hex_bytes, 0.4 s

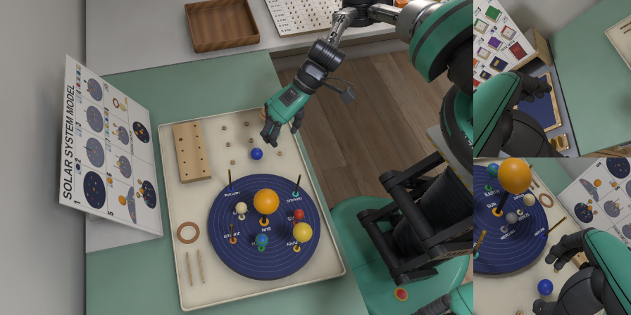R 103 763 559, 0 100 -1, -84 0 -54, 48, tips 15 15 124, 23 78 125, 6 78 126, -10 40 66, -21 40 59. L 294 591 111, 0 100 1, 94 0 35, 96, tips 15 12 123, 21 -106 124, 4 -106 125, -12 -107 122, -28 -104 102. Base. Camera 911, -1 84 54, 100 2 0

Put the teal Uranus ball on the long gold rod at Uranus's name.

52869F9A87E87E4937809800800800800800800800800800800800800800800800800800800800800800000800800800800800800800800800800800800800800800800800800
